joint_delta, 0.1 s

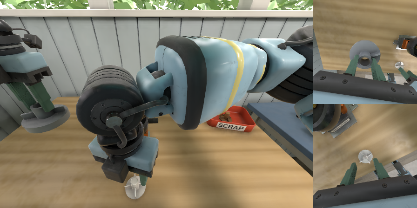R joints 148 11 -92 111 -69 84 -57, 376 21 64, 1 0 -100, -42 -91 -1, 48. L joints 162 41 -103 92 -63 101 34, 520 236 185, 1 1 -100, -27 -96 -1, 35. Torso joints 271. Base. Camera 242 -14 350, 82 -13 -56, -16 -99 0

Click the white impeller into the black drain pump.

R491500476516480476509489 L501500500500500501500465
